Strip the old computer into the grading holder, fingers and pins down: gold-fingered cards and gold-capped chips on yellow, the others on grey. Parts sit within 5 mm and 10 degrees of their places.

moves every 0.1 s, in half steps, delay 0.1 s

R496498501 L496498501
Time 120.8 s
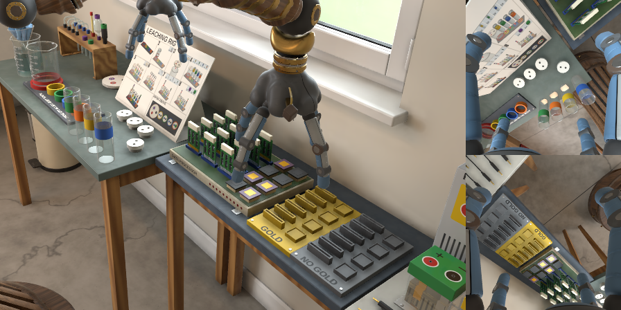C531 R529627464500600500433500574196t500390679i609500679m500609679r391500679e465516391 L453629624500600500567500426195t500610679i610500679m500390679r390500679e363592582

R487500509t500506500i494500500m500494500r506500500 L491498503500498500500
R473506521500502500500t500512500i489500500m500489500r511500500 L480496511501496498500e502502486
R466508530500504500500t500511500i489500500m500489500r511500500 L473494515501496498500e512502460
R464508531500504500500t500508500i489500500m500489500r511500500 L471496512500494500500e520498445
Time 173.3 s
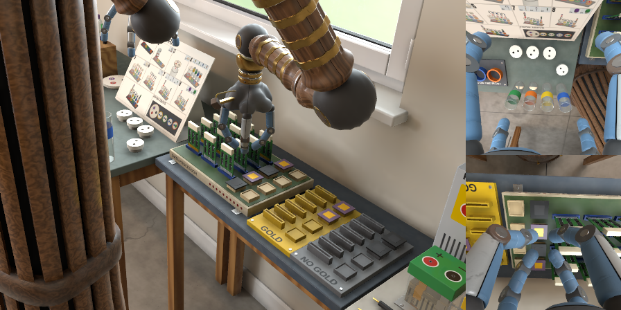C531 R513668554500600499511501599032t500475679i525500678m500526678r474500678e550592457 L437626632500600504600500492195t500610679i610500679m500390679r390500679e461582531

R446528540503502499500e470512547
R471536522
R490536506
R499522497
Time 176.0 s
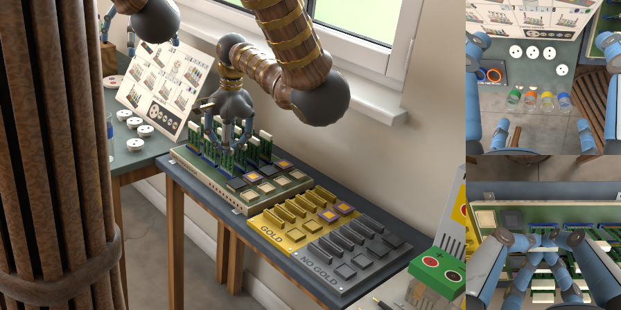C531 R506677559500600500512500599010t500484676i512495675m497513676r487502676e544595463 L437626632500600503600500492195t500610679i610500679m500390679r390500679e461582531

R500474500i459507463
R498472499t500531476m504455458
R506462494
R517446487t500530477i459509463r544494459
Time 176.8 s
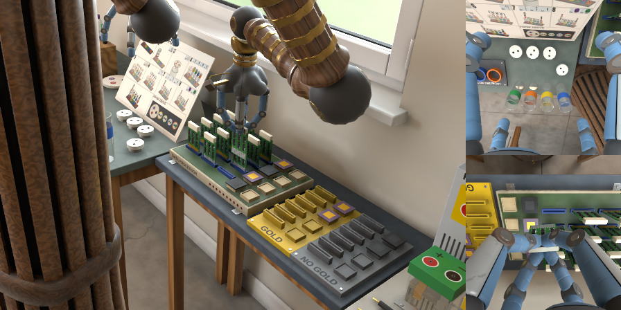C531 R518656553500600501512499599009t500484675i512495675m498513676r487503676e554589455 L437626632500600503600500492195t500610679i610500679m500390679r390500679e461582531

R582484456e534480446
R586504453498502499500i459513463r544491459e529480443
R588518450e526480441
R590520451e524478444
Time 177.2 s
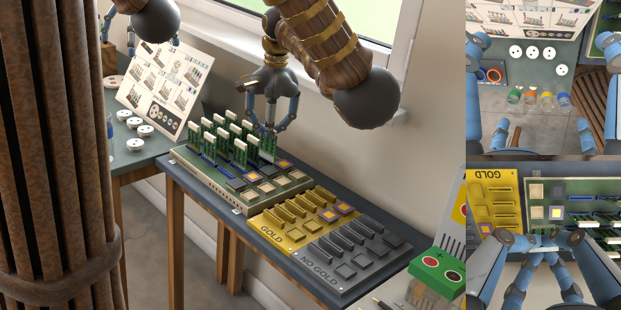C531 R535655544500600500512499599009t500484675i512495675m498513676r487503676e559586445 L437625632500600503600500492195t500610679i610500679m500390679r390500679e461582531

R587520452499502502500e522478448
R587518452i459515463m503455457r544490458
R587518452
R589518453499502497500
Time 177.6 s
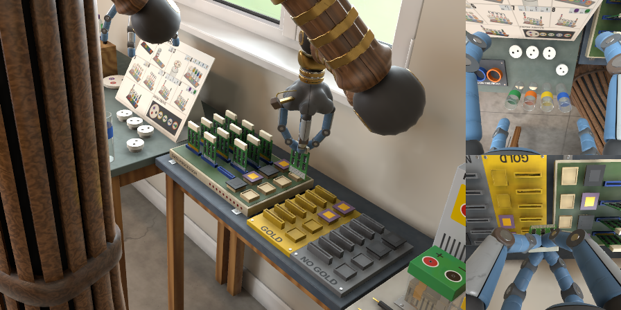C531 R555660533499600500513500599009t500484675i512495675m498513676r487503676e564581431 L437626632500600503600500492195t500610679i610500679m500390679r390500679e461582531

R589518453t499530477i459516463m504455457r545489458
R587518452
R589518453
R587518452500502500500t499531477i459517463r545488458e514478473
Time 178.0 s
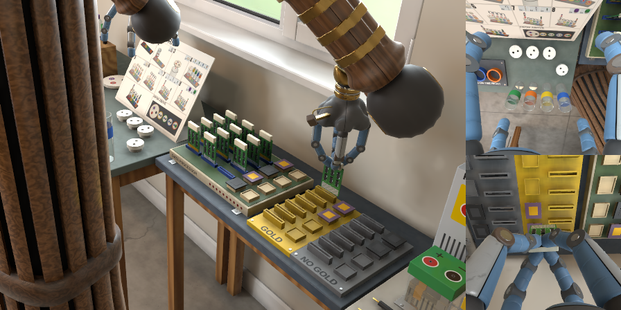C531 R578666521500600500514500599009t500484675i512495675m498513676r487503676e567576419 L437626632500600503600500492195t500610679i610500679m500390679r390500679e461582532

R587518452t499531477i459518463r545487458e513478478
R587518452t499530477e512482484
R569524462t499530477i459519463e507490492
R543530474t499530477r545486458e501498503
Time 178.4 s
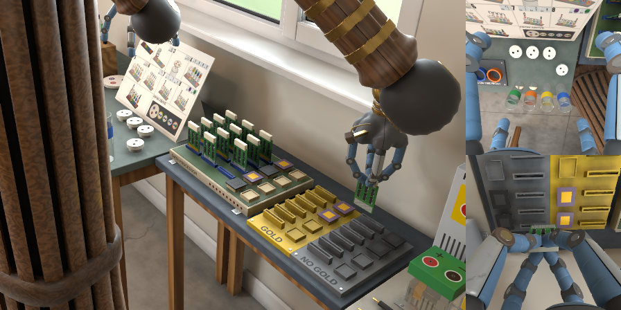C531 R595670512499600500515500599009t500485675i512496675m498513676r487503676e569572415 L437626631500600503600500492195t500610679i610500679m500390679r390500679e461582532

R520526486t499530477i459520463
R505512496t499530476m504454456
R498500499t498530476r545485457
Rt498530476i459521462
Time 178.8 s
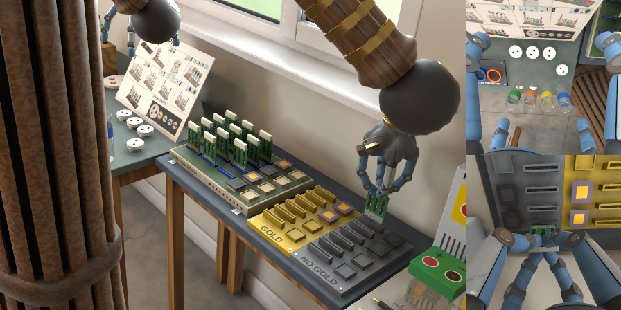C531 R600675510499600500515500599009t500485675i512496675m498513676r487503676e568573415 L437626632500600503600500492195t500610679i610500679m500390679r390500679e461581532

Rt498530476m505454456
Rt498530477i460522463r545484457
Rt498530477
R497496501t498530477
Rt498531477
Rt498531477r545483457
Rt498531477
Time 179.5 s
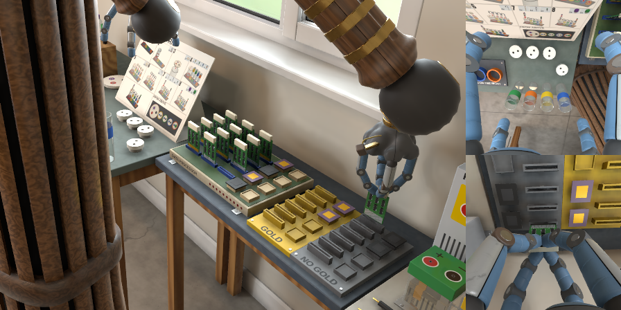C531 R600674510500600500515500599009t500485676i512496675m498513676r487503676e568572415 L437626632500600503600500492195t500610679i610500679m500390679r390500679e461581532

Rt498531476
Rt498531476
R496500500t498531476r545482457
R496504500499500497500t498531476
R496510500t498531476m506454456
R496514500t498531476r545482456
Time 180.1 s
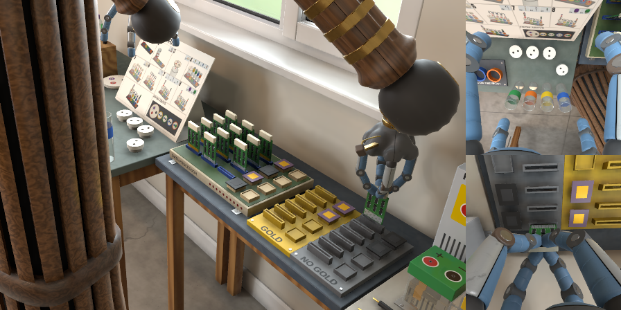C531 R600675510500600500515500599009t500484676i512496675m498513676r487502676e568573415 L437626632500600503600500492195t500610679i610500679m500390679r390500679e461581532

R497516501t498531476r545481456
R497518501t498531476
R497516498t498531476
R497512498t497531476
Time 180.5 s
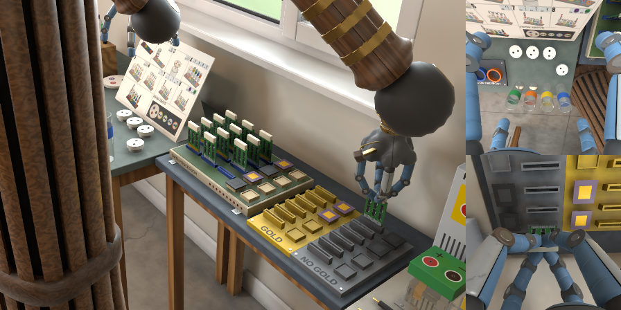C531 R600679510501600499515500599009t500484676i512496675m498513676r487502676e567574417 L437626632500600503600500492195t500610679i610500679m500390679r390500679e461581532

Rt497531476r545480456
Rt497531476
Rt497531476
Rt497531476
Rt498524483i466517472m503463469r540485466
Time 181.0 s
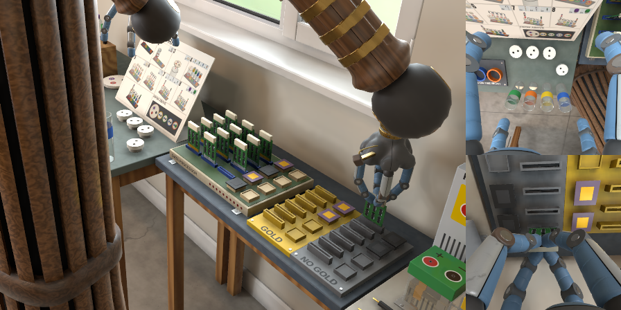C531 R600681510501600500515500599010t500484676i512496675m498513677r486502677e567575417 L437626632500600503600500492195t500610679i610500679m500390679r390500679e461581532

Rt499509495i488504493m502486491r514493491
Rt500499500i501500500m500501500r499500500
R497500501t500499500
Rt500499500i501501500m501501500r499500500
Rt500498499i502501499m501501499r499499499
Ri502501500m501501499r499499499
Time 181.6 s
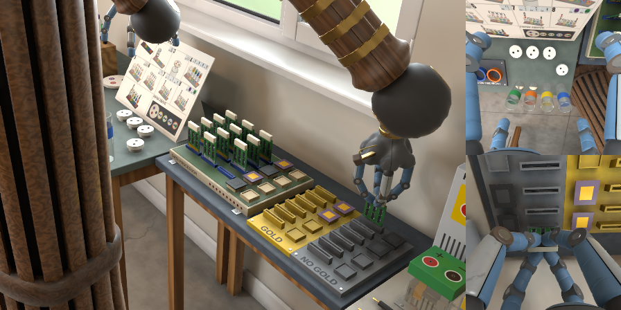C531 R600681510501600500515500599015t500481676i514495675m497516677r484503677e567575417 L437626632500600503600500492195t500610679i610500679m500390679r390500679e461581532

Ri503502500m501501499r499499499
R497494498t500497500i504502501m501503500r497498500
R496472500t500489502i513504502m502513501r487497501
R489452503t500489503i513504503m502513502r487497502
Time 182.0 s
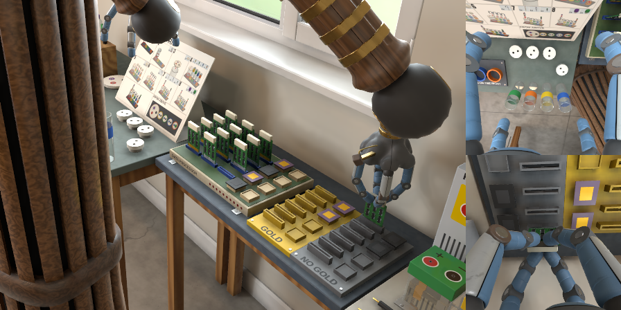C531 R599679510501600500515500599025t500476676i520497676m498520676r480501676e567574416 L437626632500600503600500492195t500610679i610500679m500390679r390500679e461582532

R462454512500494500500t500494502m502509502r491499502
R433466523500486500500i504501502e509494505
R412484531499478502500t500501501r499500501
R401500537499476502500m500501501
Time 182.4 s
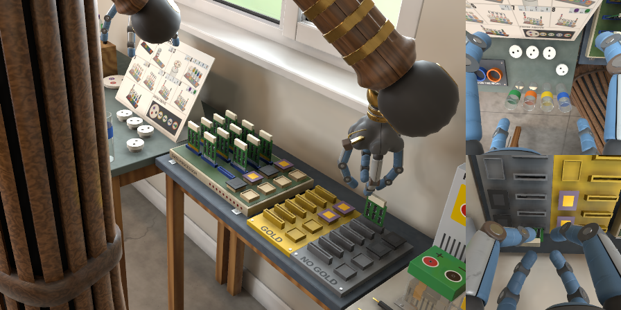C531 R587672515501600500505500600040t500470678i529500679m500529678r471500678e568573416 L437626631500600503600500492195t500610679i610500679m500390679r390500679e461582532

R398508539500474500500
R398508539500470500500
R397508536499468502500
R397508536501468503500
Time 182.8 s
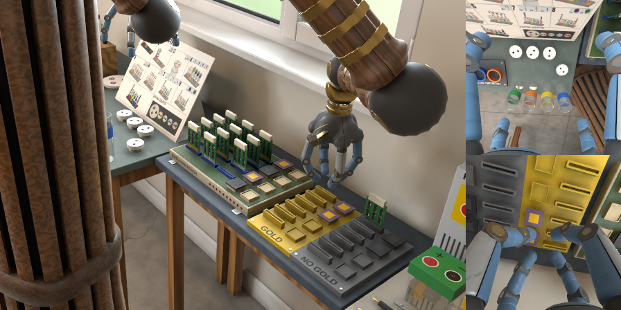C531 R567674523501600500486501599040t500471679i529500679m500530679r470500679e567576421 L437626632500600503600500492195t500610679i610500679m500390679r390500679e461582532

R397510536502468501500
R399508537500468500500
R399508537500468500500
R399508537500470500500
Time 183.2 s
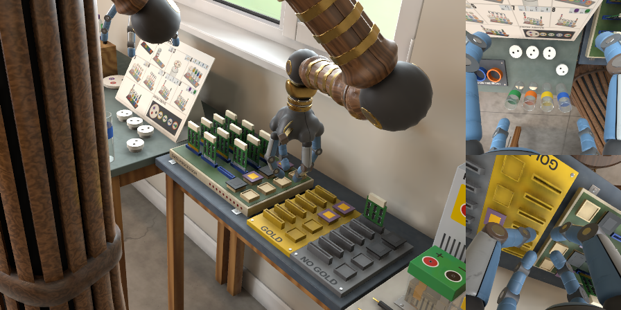C531 R542676532501600500458500591040t500471679i529500679m500530679r470500679e566580434 L437626632500600503600500492195t500610679i610500679m500390679r390500679e461582531

R397510536501474503500
R399512537502476501500
R407522535500478500500
R417534530500482500500
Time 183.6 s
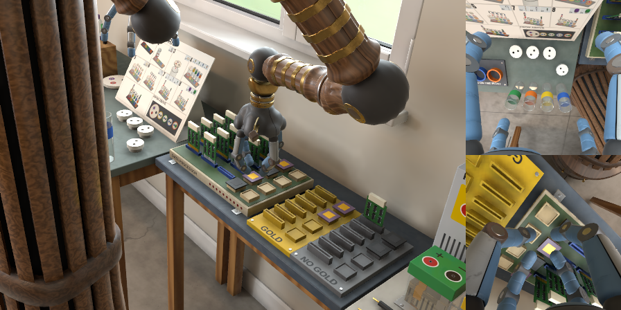C531 R520680541500600499442501581040t500471679i529500679m500530679r470500679e561585448 L437626632500600503600500492195t500610679i610500679m500390679r390500679e461582531

R448544518502490501500
R475546506
R490528501
R498508499
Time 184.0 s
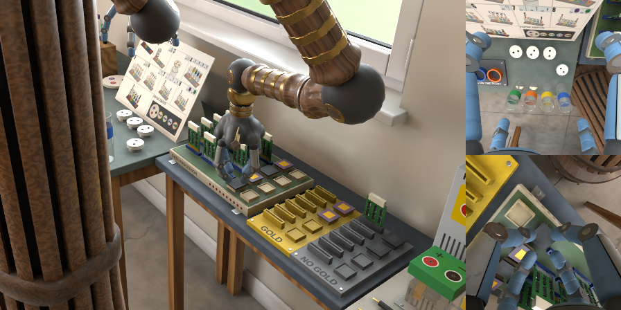C531 R512689543500600500438500579040t500471679i529500679m500530679r470500679e556588453 L437626632500600503600500492195t500610679i610500679m500390679r390500679e461582531

hold
hold
hold
hold
R498506499
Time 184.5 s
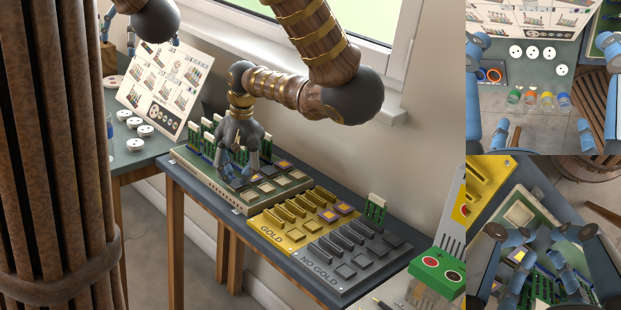C531 R513689543500600500438500579040t500471679i529500679m500530679r470500679e556589453 L437626632500600503600500492195t500610679i610500679m500390679r390500679e461582531

R498516499
R498516499
R498512499
hold
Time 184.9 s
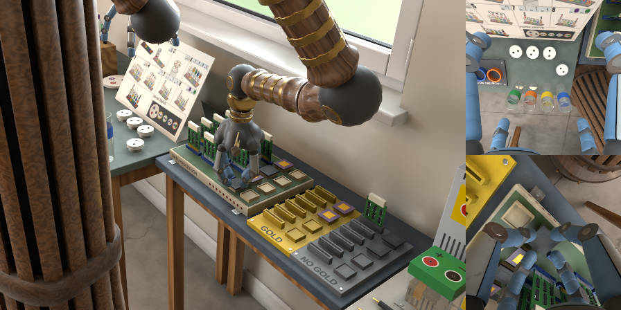C531 R513692544500600500438500579040t500471679i529500679m500530679r470500679e554589453 L437626632500600503600500492195t500610679i610500679m500390679r390500679e461582531

hold
Rm500497500r502500501
Rm500494500r504500501
Rr505500500
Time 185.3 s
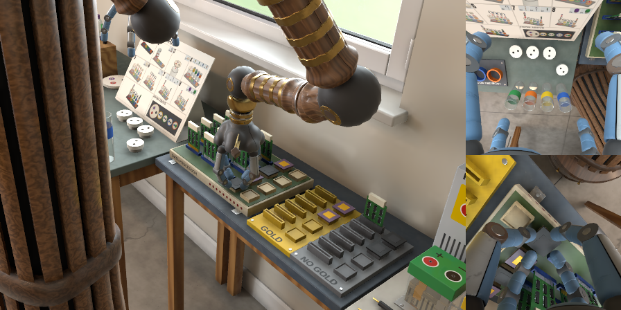C531 R513693543500600500438500579039t500471679i529500679m500529679r471500679e554589453 L437626632500600503600500492195t500610679i610500679m500390679r390500679e461582531

Rm500499500r506500500
Rt500506498i492500497m500492496r508500496
Rt500506497
hold
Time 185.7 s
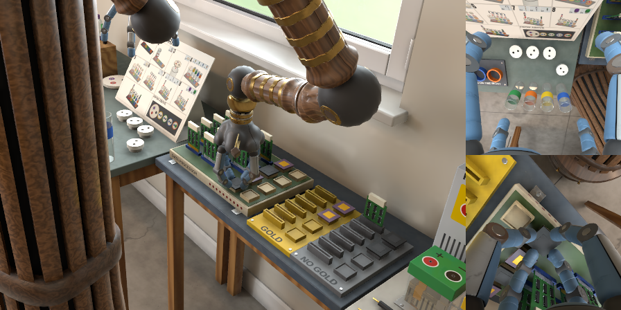C531 R513692544500600500438500579033t500473678i528499678m500525679r475500679e554589453 L437626632500600503600500492195t500610679i610500679m500390679r390500679e461582531

Rt500503499i494501498m500494498r506500497
Rt500503500i493501497m500493497r507500497
Rt500503499i492501496m500492496r509500496
Ri491501496m500491496r510500496
Rt500504498i489501495m500490495r511500495
R499500497t500505497i488501494m500489494r512500494
Rt500506497i487501494m500487494r513500494
Rt500507497i486501493m500486493r514500493
Rt500507496i485501492m500485492r515500492
Rt500508496i484501492m500484491r517500491
Rt500509495i483501491m500483490r518500490
R499498497t500510495i481501490m500482490r519500490
Rt500510494m500481489r520500489
Rt500511494i479501489m500480488r521500488
Rt500512493i478501488m500479487r522500487
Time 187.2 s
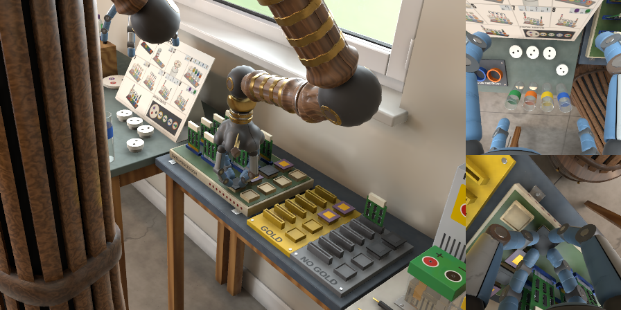C531 R513692544499600500438499579026t500477677i525499678m500522678r477500678e555589453 L437626632500600503600500492195t500610679i610500679m500390679r390500679e461582531

Rt500513493i477501487m500477487r523500487
Ri476501487m500476486r524500486
Rt500514492i475501486m500475485r525500485
R499496497t500515491i474501485m500474484r526500484
Rt500516491i473501484m500473483r527500483
R499494497t500516490i472501483m500472482r528500482
Rt500517490i471501482r529500482
R499492497t500518489i470501481m500470480r530500480
Ri469501481m500469480r531500480
R499490497
hold
R498488499
R498486499
R499488497
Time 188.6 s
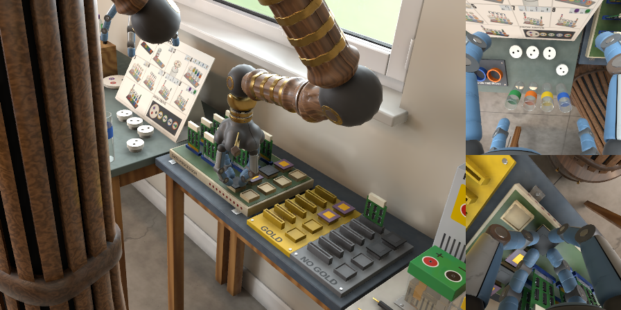C531 R513691544499600500438499579026t500477677i525499678m500522678r477500678e555589453 L437625632500600503600500492195t500610679i610500679m500390679r390500679e461582531

R498492499
R499492502
R499490502
R498488499
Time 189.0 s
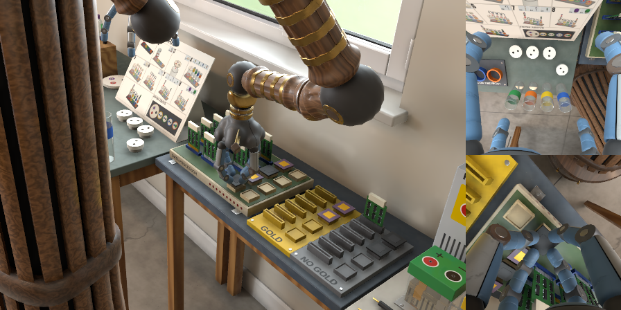C531 R513689544500600500438500579026t500477677i525499678m500522678r477500678e556589453 L437626632500600503600500492195t500610679i610500679m500390679r390500679e461582531

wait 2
R498498499
hold
R499496497t500517490i472501482m500472482r529500482
R511486486t500514492i476501486m500476485r524500485
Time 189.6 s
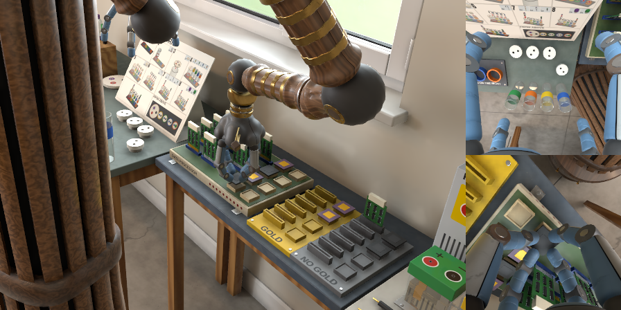C531 R513688544500600500438500579026t500477677i525499678m500522678r477500678e556588453 L437626632500600503600500492195t500610679i610500679m500390679r390500679e461582531

R526478471t500511494i480501489m500480488r521500488
R548484454t500509495i482501490m500482490r518500490
R565496438t500508495i484501491m500484491r517500491
R572504429t500507496i485501492m500486492r515500492
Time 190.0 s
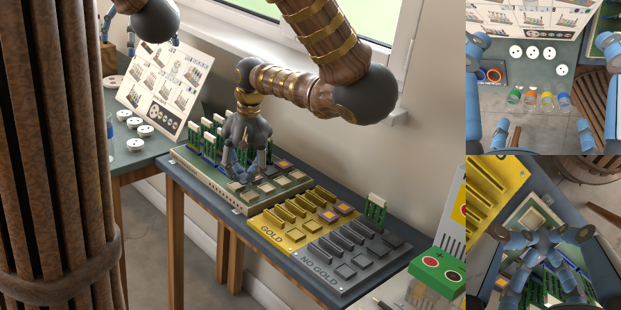C531 R521685536500600500438500579026t500477677i525499678m500522678r477500678e563583442 L437626632500600503600500492195t500610679i610500679m500390679r390500679e461582531

R573504427i486501493m500487493r514500493
R574504430t500506497i487501493
R573504432t500504498i490501495m500490495r511500495
R573504432t500502499i492501496m500493496r508500496
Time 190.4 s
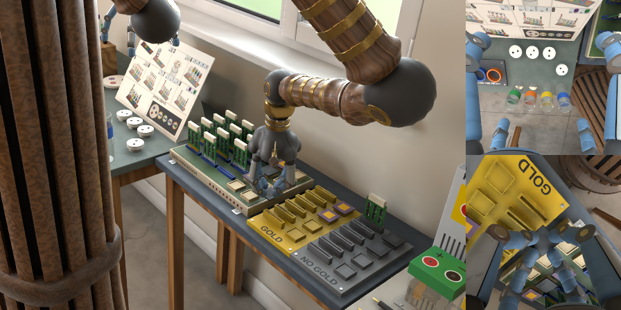C531 R538686520500600501438499579026t500477677i525499678m500522678r477500678e570575426 L437625631500600503600500492195t500610679i610500679m500390679r390500679e461582532

R572504429
R572504429i493501496
R572502429
R572502429
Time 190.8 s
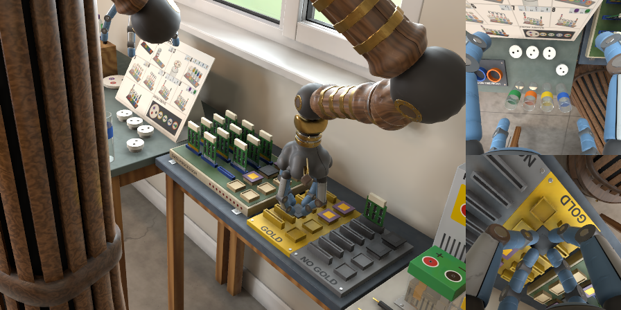C531 R555688504500600500438499579027t500476677i525499678m500522678r477499678e574565413 L437626632500600503600500492195t500610679i610500679m500390679r390500679e461582532

R572504429
R573504432
R573502432
R571504431
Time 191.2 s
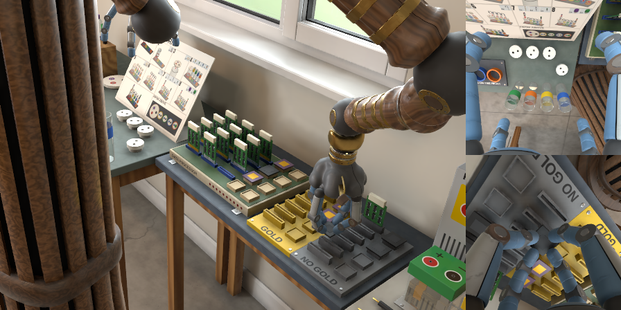C531 R572689488500600500438499579027t500476677i525499678m500522678r477499678e576556402 L437626632500600503600500492195t500610679i610500679m500390679r390500679e461582532

R567508435
R548518454
R525526473
R509516489
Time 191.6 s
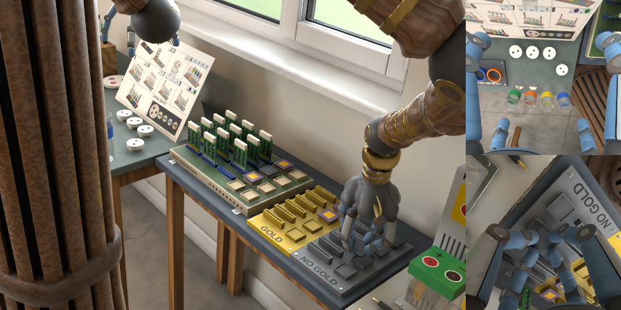C531 R585692476499600500438499579027t500476677i525499678m500522678r477499678e575553398 L437625631500600503600500492195t500610679i610500679m500390679r390500679e461582532

hold
R497498501t500503498i492501496m500492496r509501495
hold
Rm500493497r508501496
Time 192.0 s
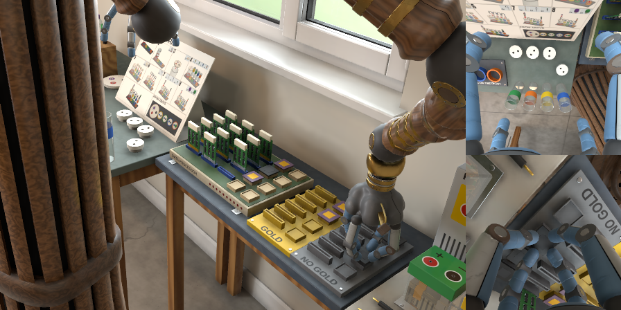C531 R586694475499600500438500579027t500476677i525499678m500522678r477499678e575554398 L437626632500600503600500492195t500610679i610500679m500390679r390500679e461582532

R497502498t500503499i493501497
R497506498m500494497r507501497
R497508501t500502499
R497506501
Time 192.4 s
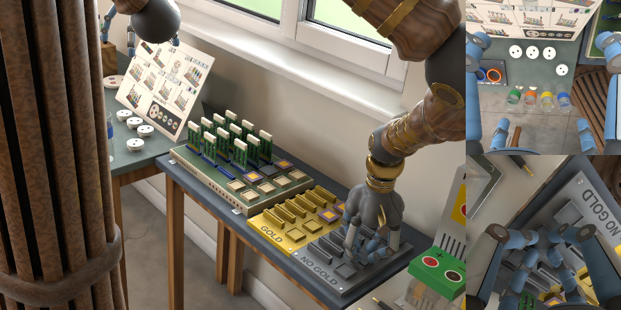C531 R586695475500600500438500579027t500476677i526499678m500522678r477499678e575555399 L437626632500600503600500492195t500610679i610500679m500390679r390500679e461582532

Ri494501497
R497500501
hold
hold
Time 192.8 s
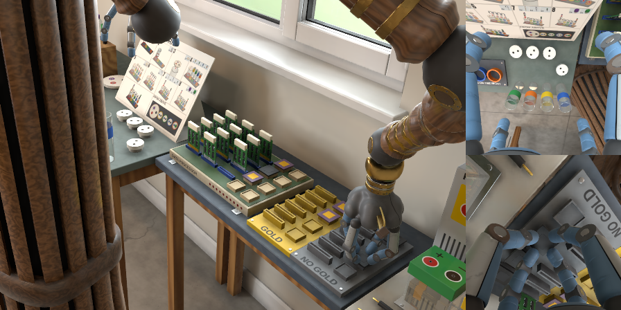C531 R586696475500600500438500579027t500476677i526499678m500522678r477499678e575555399 L437626632500600503600500492195t500610679i610500679m500390679r390500679e461582532

Ri493501497
Rt500501500i496501498m500497498r504501498
Rt500497501i501501500m500503500r498501500
Rt500495502i504501501m500508501r494501501
R497498498t500494502m500508502r493501501
hold
